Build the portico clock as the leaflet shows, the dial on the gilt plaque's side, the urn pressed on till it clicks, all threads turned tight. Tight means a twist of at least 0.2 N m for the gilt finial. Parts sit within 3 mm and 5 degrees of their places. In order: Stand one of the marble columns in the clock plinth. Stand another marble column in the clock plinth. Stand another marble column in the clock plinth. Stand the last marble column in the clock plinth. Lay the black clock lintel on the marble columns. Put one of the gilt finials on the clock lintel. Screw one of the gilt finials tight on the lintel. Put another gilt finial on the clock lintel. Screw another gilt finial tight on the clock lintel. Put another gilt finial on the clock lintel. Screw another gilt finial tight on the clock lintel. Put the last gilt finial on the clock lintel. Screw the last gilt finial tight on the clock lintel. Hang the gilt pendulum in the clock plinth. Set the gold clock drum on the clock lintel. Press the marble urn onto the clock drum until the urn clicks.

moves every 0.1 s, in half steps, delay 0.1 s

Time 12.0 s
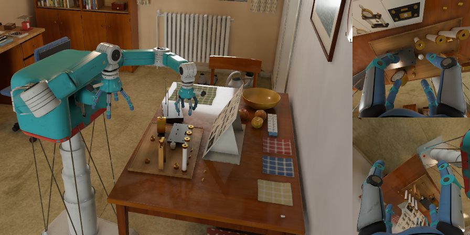C529 R443662558500600501501499600126t500427623i572500623m500572623r428500623e393628509 L521720663500600500542500409069t500545624i537500624m500463624r463500624e486672727

R462498387500478500500e418520457 L519546467500474500500t500489500i494500500m500506500r506500500
R458498387498478500500e417520463 L513530475500482500500t500488500i494500500m500506500r506500500
R454498390498476500500e415518471 L506514488500490498500t500488500
R448496392500476502500e415518477 Lt500493498i487500496m500513496r513500496
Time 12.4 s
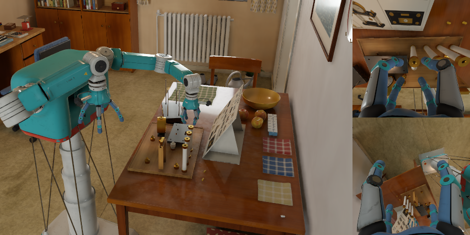C529 R435663534500600501484500599126t500427623i572500623m500572623r428500623e374633500 L525728658500600500555500417047t500532624i529500624m500471624r471500624e488676720

R444496394500478500500e415514485 Lt500496500i499500500m500501500r501500500
R440496396498478500500e416510491 Lt500498500i501500500m500499500r499500500
R436498398498478500500e420508497
R436498404500478500500e424504503
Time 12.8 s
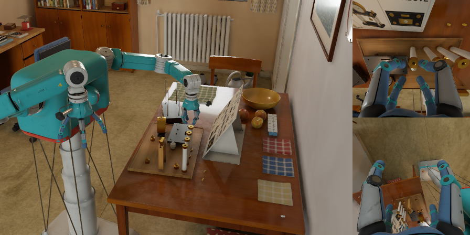C529 R423662510500600500468500595126t500427623i572500623m500572623r428500623e356635498 L525728658500600500555500417041t500528623i526500623m500474623r474500623e488676720

R441498418500480500500
R449496434498484500500
R464496455498490500500
R477498473500494500500
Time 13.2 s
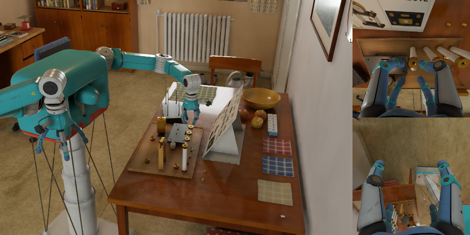C529 R413662495500600500457500590126t500427623i572500623m500572623r428500623e345635499 L525728658500600500555500417041t500528623i527500623m500473623r473500623e488676720

R487498486
hold
hold
hold
